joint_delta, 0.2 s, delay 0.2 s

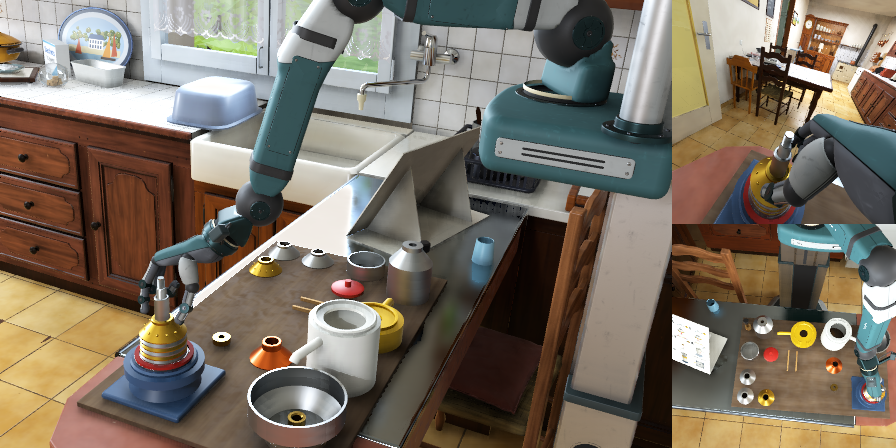R joints -31 77 88 -29 41, 579 349 157, 1 47 -88, 100 -2 0, 34, tips 15 13 124, 15 80 125, 6 43 74. Torso joints 980. Camera -49 1162 750, 35 -85 -39, -91 -40 6

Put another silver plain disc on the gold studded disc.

R505382594523499502t500499500i500501500m500500499
